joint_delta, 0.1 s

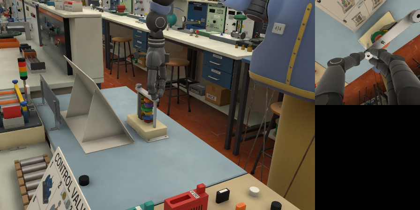R joints 116 34 -119 118 -68 13 -53, 669 -145 186, -1 0 -100, -71 -70 1, 11, tips 0 -18 176, 15 16 178, -15 15 177. Torso joints 691. Base. Camera 1208 801 567, -47 -80 -37, -87 49 3

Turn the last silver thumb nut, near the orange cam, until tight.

R503498496502501496735489t500525488i500479491m500481492 B500500500
